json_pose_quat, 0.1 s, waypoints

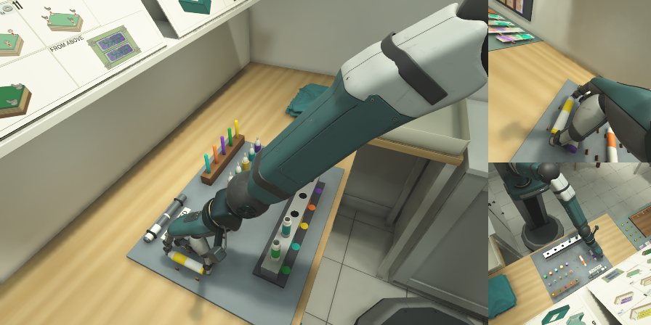R 694 267 842, 0 25 -97, 100 5 1, 56, tips 15 -1 124, 16 97 126, 7 44 70. Camera 433 451 1383, 38 -62 -68, -87 -49 -4
{"arm": {"position": [0.694, 0.267, 0.842], "rotation": [0.087, -0.685, -0.718, -0.089], "gripper": 0.056, "thumb": [0.015, -0.001, 0.124], "index": [0.016, 0.097, 0.126], "middle": [0.007, 0.044, 0.070]}}

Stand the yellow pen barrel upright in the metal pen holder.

{"arm": {"position": [0.661, 0.203, 0.882], "rotation": [0.048, -0.678, -0.730, -0.079], "gripper": 0.042, "thumb": [0.016, 0.014, 0.125], "index": [0.016, 0.084, 0.127], "middle": [0.007, 0.044, 0.065]}}
